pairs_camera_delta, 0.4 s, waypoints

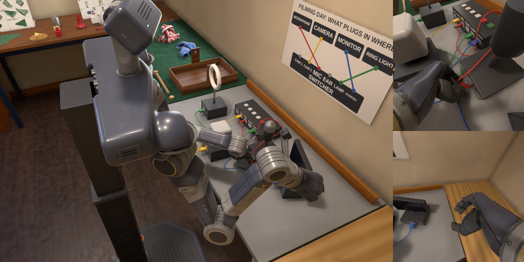R 321 165 849, 11 40 91, 97 15 -18, 29, tips 15 25 124, 23 69 126, 6 69 125, -10 40 66, -21 39 60. L 241 136 1313, 48 68 55, 29 47 -83, 10, tips 15 -29 125, 16 -64 125, 6 -44 75, -10 -40 66, -21 -39 60. Base. Camera 1011, -1 -75 -67

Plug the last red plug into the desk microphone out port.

R: position x=+0 y=+0 z=+0 thumb thumb_x=+0 thumb_y=+0 thumb_z=+0 little little_x=+0 little_y=+0 little_z=+0 | L: position x=+8 y=-2 z=+2 rotation rx=+0.0 ry=+0.1 rz=+0.0 grip=-1 thumb thumb_x=+0 thumb_y=+0 thumb_z=+0 index index_x=-1 index_y=+0 index_z=+0 middle middle_x=+0 middle_y=+0 middle_z=+0 ring ring_x=+0 ring_y=+0 ring_z=+0 little little_x=+0 little_y=+0 little_z=+0 | base forward=+0 left=+0 turn_left=+0.0
